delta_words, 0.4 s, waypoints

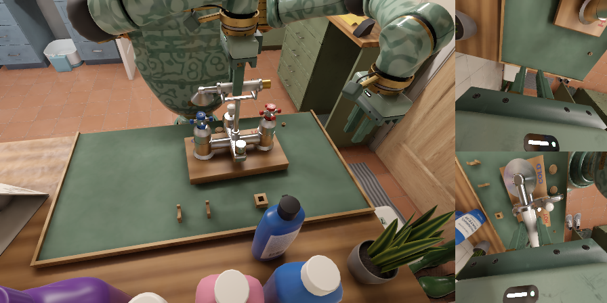R 26 298 446, 1 100 0, -21 0 98, 22. L 295 358 369, 0 100 0, -21 0 98, 22. Base. Camera 1440, 2 76 65, 100 -3 0

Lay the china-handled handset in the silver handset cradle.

R down 12 tipaway 0 close 22 L right 0 B500500500
